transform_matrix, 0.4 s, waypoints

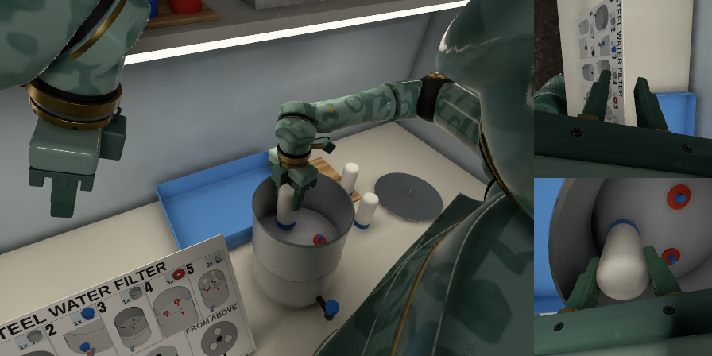R 410 -194 242, 0 0 -100, -100 9 0, 48. L 415 192 521, 26 33 -91, 88 -46 9, 28. Base. Camera 91 196 784, 51 -51 -69, -68 -73 3
right matrix: -0.090 -0.996 0.003 0.410 -0.996 0.090 -0.004 -0.194 0.003 -0.003 -1.000 0.242; gripper: 0.048
left matrix: 0.387 0.884 0.261 0.415 0.825 -0.459 0.331 0.192 0.413 0.087 -0.907 0.521; gripper: 0.028
base: 0.000 0.000 0.000

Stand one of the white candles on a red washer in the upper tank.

right matrix: -0.612 -0.791 0.000 0.409 -0.791 0.612 0.005 -0.192 -0.004 0.003 -1.000 0.236; gripper: 0.043
left matrix: 0.387 0.884 0.261 0.416 0.825 -0.459 0.331 0.192 0.412 0.087 -0.907 0.521
